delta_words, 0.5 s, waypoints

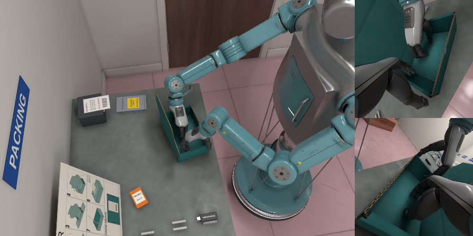R -11 1194 721, -9 99 -4, 27 -1 -96, 39, tips 16 20 124, 22 74 125, 4 75 125. L 63 1151 610, 21 96 -16, 96 -23 -13, 76, tips 15 -2 124, 21 -92 125, 8 -94 125. Base. Camera 1211, -2 84 55, 100 2 0

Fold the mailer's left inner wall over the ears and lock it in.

R down 16 away 3 tipaway 1 open 1t499500501i499501501m500500500 L right 1 down 7 near 13 tipnear 2 ccw 2 tipright 1 close 19t500500500i500500500m490521498 B500500500
